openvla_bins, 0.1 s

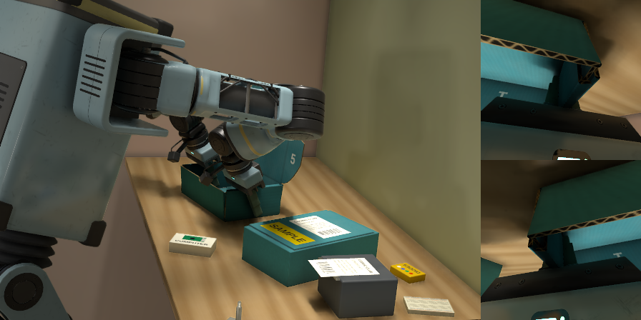R 36 121 1894, 31 84 45, -50 -26 83, 10. L -74 59 2086, 30 84 46, -50 -27 82, 10. Base. Camera 1444, 7 -96 -27

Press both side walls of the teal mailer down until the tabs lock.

128 129 128 127 129 127 22 128 129 129 128 128 128 20 128 128 128
